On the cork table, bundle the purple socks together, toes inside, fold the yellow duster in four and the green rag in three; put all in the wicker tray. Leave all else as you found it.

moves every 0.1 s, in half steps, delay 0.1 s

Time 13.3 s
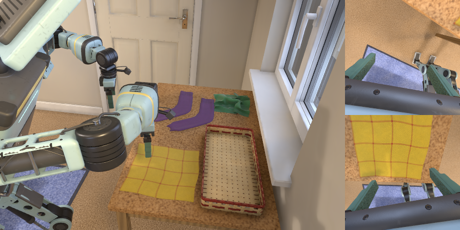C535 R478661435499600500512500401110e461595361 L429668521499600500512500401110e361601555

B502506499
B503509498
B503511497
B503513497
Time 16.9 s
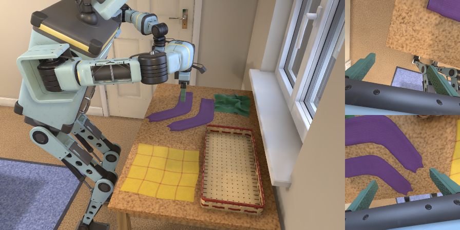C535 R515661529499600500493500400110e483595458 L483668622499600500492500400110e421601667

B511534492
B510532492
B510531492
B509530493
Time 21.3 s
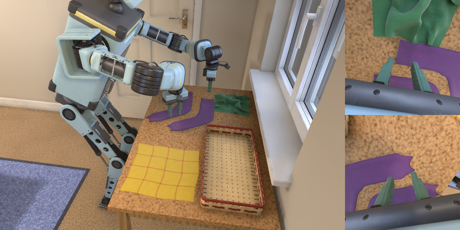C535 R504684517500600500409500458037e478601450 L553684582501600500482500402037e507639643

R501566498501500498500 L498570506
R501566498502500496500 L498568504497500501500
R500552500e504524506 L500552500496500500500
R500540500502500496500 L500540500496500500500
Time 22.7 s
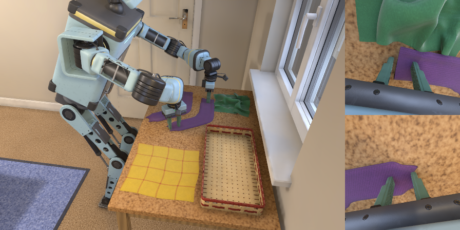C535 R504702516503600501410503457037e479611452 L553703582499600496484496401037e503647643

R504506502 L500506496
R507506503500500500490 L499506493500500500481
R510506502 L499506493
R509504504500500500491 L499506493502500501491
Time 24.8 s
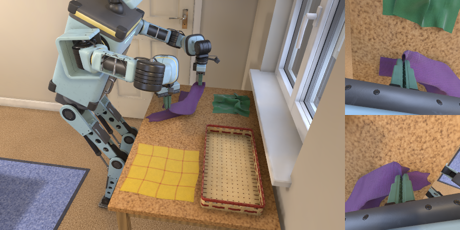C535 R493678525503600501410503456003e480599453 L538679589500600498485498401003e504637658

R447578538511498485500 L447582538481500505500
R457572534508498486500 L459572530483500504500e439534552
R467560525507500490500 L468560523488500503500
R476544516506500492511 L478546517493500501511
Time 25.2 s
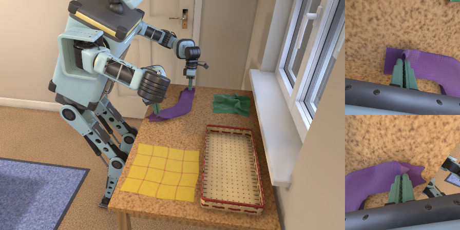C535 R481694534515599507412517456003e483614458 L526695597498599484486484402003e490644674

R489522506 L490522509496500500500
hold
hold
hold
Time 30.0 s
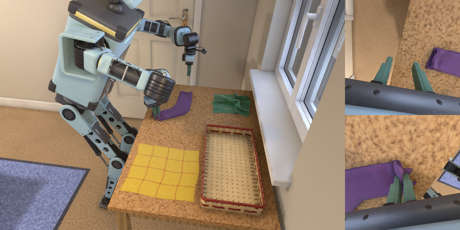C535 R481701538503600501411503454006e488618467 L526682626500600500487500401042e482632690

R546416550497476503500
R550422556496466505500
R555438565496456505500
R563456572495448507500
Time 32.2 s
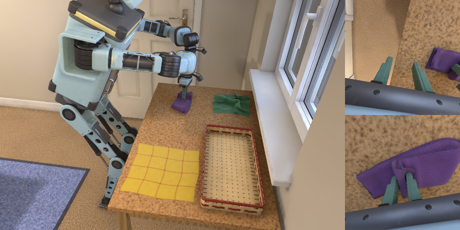C535 R519696581494600493468492406019e496618516 L526682626500600500487500401042e482632690

R507432473502526496500 L495502470
R494434423505548493504e514442395 L495502470
R487450392506556492500 L496502468
R481474381502558494509 L494504467
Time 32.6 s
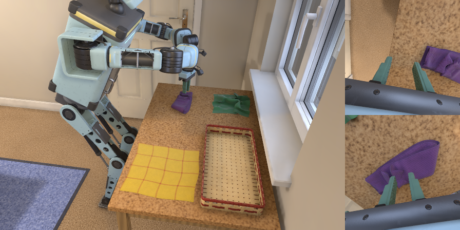C535 R520682572497600497447496416026e498608507 L525682619500600500487500401045e485635686

R482484375501560498500 L496504468
R482488373501558498515 L496502468
R481490370501556498500 L496502468
R479492370502554501519 L495504470500502500503
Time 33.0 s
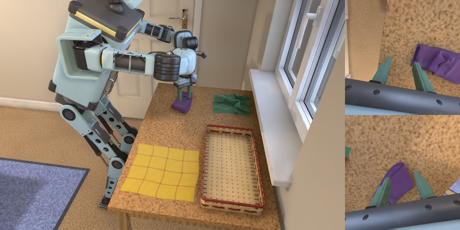C535 R516679544500600499415499447050e494603478 L524683612500600500487500401045e488638681

R481494370500552500500e437486386 L495504470
R482496368500550500524e428484393 L495502470
R482496368500546500500 L497502472
R482498368500544500528 L495504472
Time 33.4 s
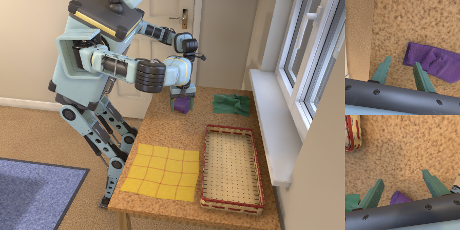C535 R512677515500600500401500484088e481600453 L523684606500600500486500401048e491640676

R483498371500540500500 L497502472
R484498378500536500500 L497502477
R489500424499522502500e445496461 L497502486
R495500476
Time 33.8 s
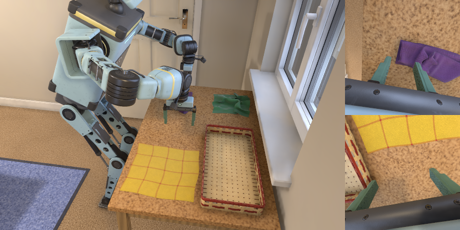C535 R508677488500600501401500513110e460600434 L522684600500600500486500401048e494642671

R502500501498500499500
hold
hold
L500548496500506500500
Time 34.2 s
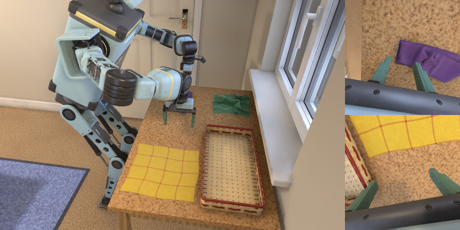C535 R508677487500600500401500513110e458600433 L523684600500600500486500401048e494642671

L501592494497512501500
L497586497496510500500
L498556499496504500500
L500530500
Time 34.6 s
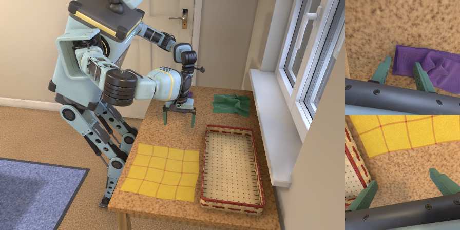C535 R508677487500600500401500513110e458600433 L522700599499600498480498402048e491647670

hold
R500500500
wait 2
L500504500500498500500
L500504500500498500489
L499504497
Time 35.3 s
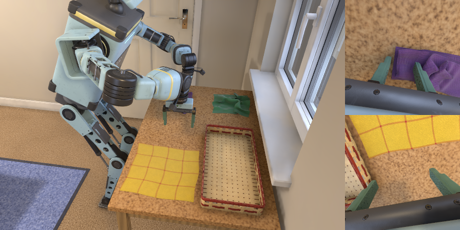C535 R508677487500600500401500513110e458600433 L522702599499600497480497402048e489648671

L500504496502502501479
L499504497
L499504497502498501490
L497504497500498500490
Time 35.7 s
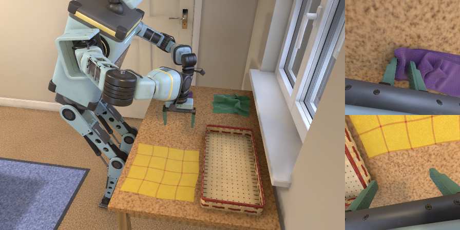C535 R508677487500600500401500513110e458600433 L522702598499600497479497402024e490648670

L497506497500500500492
L498506495502500501493
L498506495
hold
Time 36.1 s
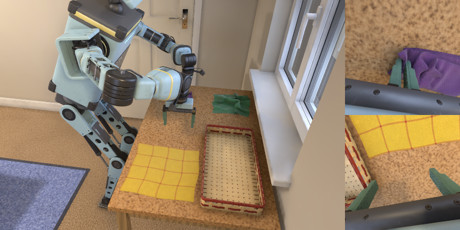C535 R508677487500600500401500513110e458600433 L522702597499600497480497402007e490649669

L498506499500500500500
hold
hold
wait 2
L495466481504500500500
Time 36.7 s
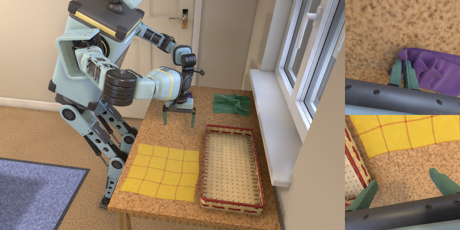C535 R508677487500600500401500513110e458600433 L522702597499600497480497402007e490649669

L489432459507500499500
L488420443512500497500e553474438
L485426437519500497500e570448423
L485442428526500496500e576432402
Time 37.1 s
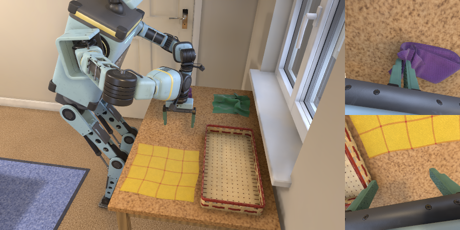C535 R508677487500600500401500513110e458600433 L520688587501600504480504402007e497646661

L482466419531498494500e569430379
L481502416531500494500e549440371
L482532419526500496500e529452375
L484544430517500496500e514464395
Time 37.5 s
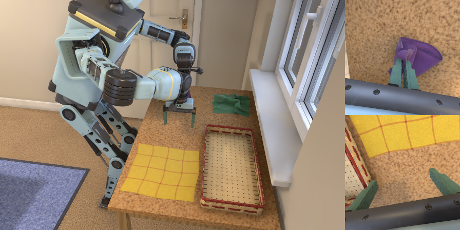C535 R508677487500600500401500513110e458600433 L516684570505596527481527406007e511632636

L486542440510500498500e503476416
L491532455e495492441
L494524469502500501517e493502465
L496512483e495506481
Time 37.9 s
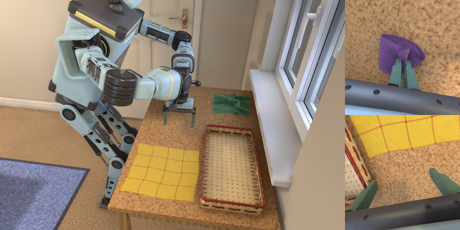C535 R508677487500600500401500513110e458600433 L514692558507594534482534408007e513627617

L497500492
hold
hold
hold
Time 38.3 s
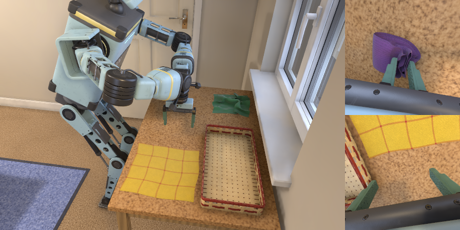C535 R508677487500600500401500513110e458600433 L513693556507594534482535408024e512627614

hold
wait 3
L495484476500500500504e500484478
R499500502 L492466462496500500500e503462467
R501500509 L501452498481500503500e516458533
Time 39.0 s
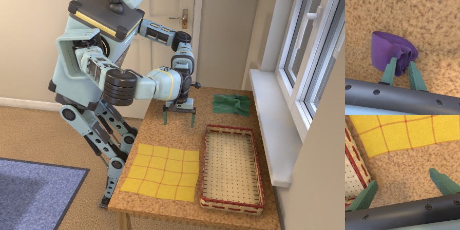C535 R508677488500600500401500513110e458600433 L513691553507594533481534408028e512626612

R501500522 L513450551467500506500
R504500541 L522456592459500509500
R507498555499502502500 L524462608459502509500
R508500579 L518472616473504506500
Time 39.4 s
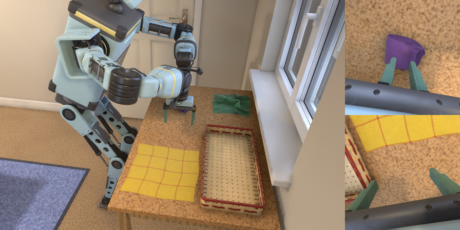C535 R508677494500600500401500513110e462600435 L516680566502600509481510402028e515620632

R509502602500502500500 L512480616488510503503
R512502616500504500500e580500578 L499488608497522503500
R513500627e581498591 L489492602500536500500
R512500629500504500500e573504599 L482496592500544500500
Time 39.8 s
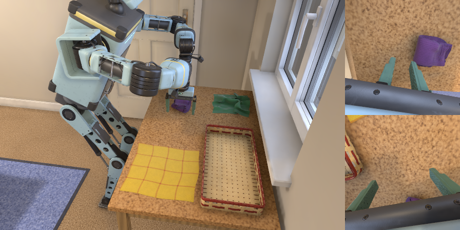C535 R511677517499600499401500516110e477600448 L517676590500600499468499405031e507618665

R511500628e565508604 L477496586502550501500
R511502628502502501500e556510609 L472498581502554501500
R513502627501504498500 L470498576503554499503
R514500630501504498500 L469498574503556499500
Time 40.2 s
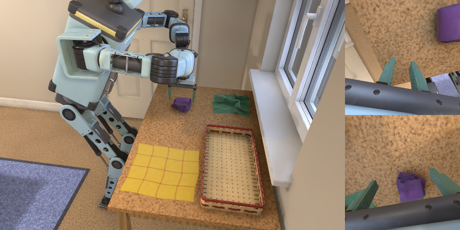C535 R513677545499600499402499518110e492602472 L511675609500600499434499424032e496614683

R510502619 L470500565502552501500
R505500574 L481500540500532500500
L493500512500512500500
hold
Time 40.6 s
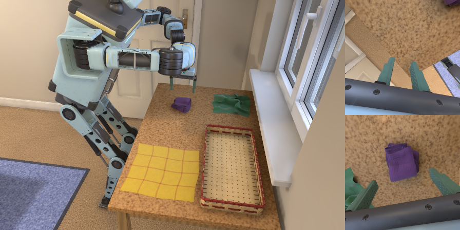C535 R515677566499600499402499520110e497604494 L506675621500600499415500448034e484612694

hold
hold
hold
R500500500500502500500
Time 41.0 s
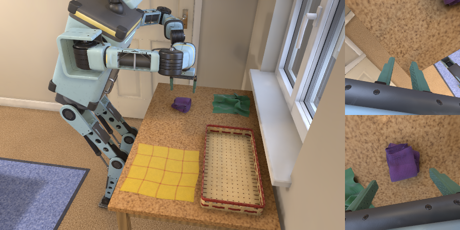C535 R515677566500600500402500520110e497604493 L506675620500600500415500448034e484612694

L502500501
hold
hold
hold
R493544491
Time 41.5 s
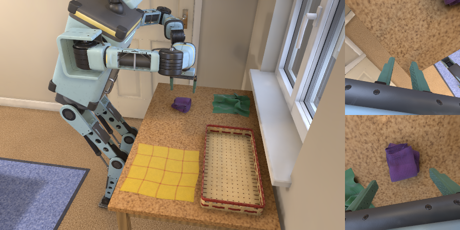C535 R515677566499600500402500521110e497604493 L506675620500600500415500448034e484611694

R486584481501500498500
R489588485
R498570495
R500558500e498528510
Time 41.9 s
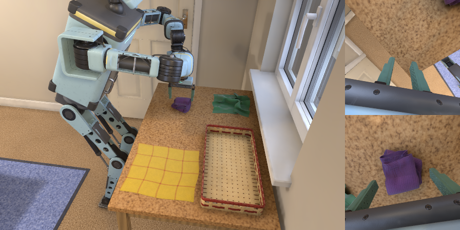C535 R513691563500600500402500521110e497612492 L506675620500600500415500448034e484612694

R500546500
R500526500
hold
hold
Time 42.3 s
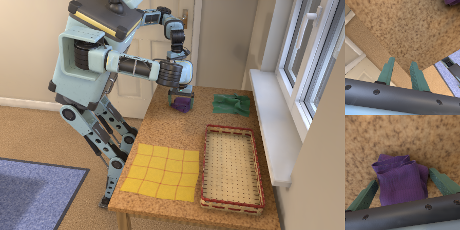C535 R513701563500600500402500521110e496617494 L506675620500600500415500448034e484612694

hold
hold
R500500500500498500475
R500500500500498500460
R500500500500500500460
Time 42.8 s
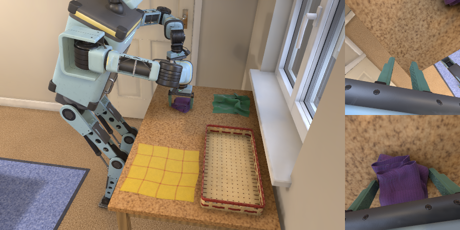C535 R513701563500600500402500520100e496617494 L506675620500600500415500448034e484612694

R500498500500502500490
R500498500500500500490
R500500500500498500490
R500500500500500500490
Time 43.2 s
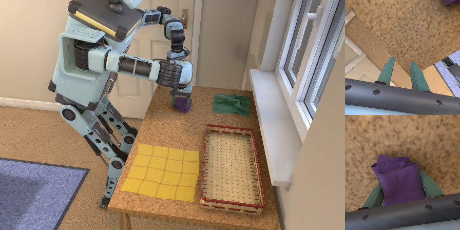C535 R513701563500600500402500520068e496617494 L506675620500600500415500448034e484612694

R500500500500502500490
R500498500500500500490
R500498500500498500490
R500500500500498500490
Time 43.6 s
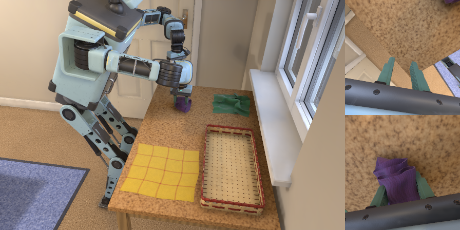C535 R513701563500600500402500520048e496617494 L506675620500600500415500448034e484612694

R500502500500500500490
R500502500500500500490
R500500500500500500490
R500500500500500500490
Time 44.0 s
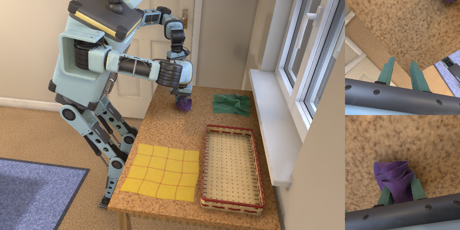C535 R513701563500600500402500520029e496617494 L506675620500600500415500448034e484612694

R500500500500500500490
R500502500500500500490
R500502500500500500490
R500502500500500500492
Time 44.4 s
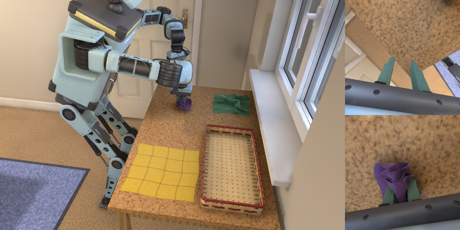C535 R513701563500600500402500520016e496617494 L506675620500600500415500448034e484612694

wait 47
R501494498
R507454490
R514414478
R522402459 L497500497
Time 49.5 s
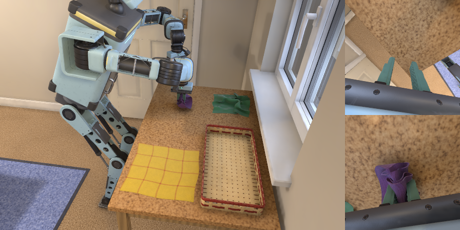C535 R514694561501600500402501519016e496615492 L506675620500600500415500448034e484612694

R529410443499500502500 L495502491500502500500
R541422424 L491504481499506502500
R549432410 L487506470501510503500
R555450397e473464430 L478508454501516503500
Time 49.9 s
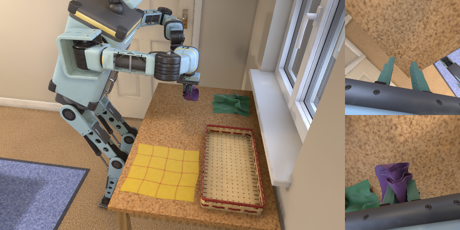C535 R522675547500600500402500519016e495603480 L505676617499600499413499450034e486612693

R558466390 L471510440501520503500
R561484387 L463512423500526504500
R563496388 L455516407499530506500e568524412
R561504387498498499500 L450518394499534506500e570526391
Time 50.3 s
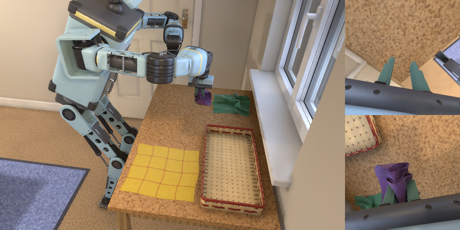C535 R535668523499600500402499519016e489598465 L498678602497600500406497466034e496616682

R559504388 L448518387499538506500
R556504394499496497500 L444518382499540508500
R553508401 L444520382497540507500
R551510406500496500500 L444518382497538507500
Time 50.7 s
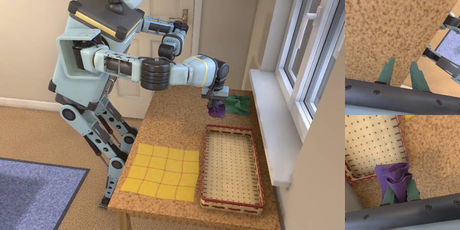C535 R547669499500600500401500517016e484600458 L486682577491600502401492495034e510623655

R547510416500496500500 L447516390497536507500e511520372
R528506449 L467510434496522505500
R509500484498498499500 L489504480
R501498503
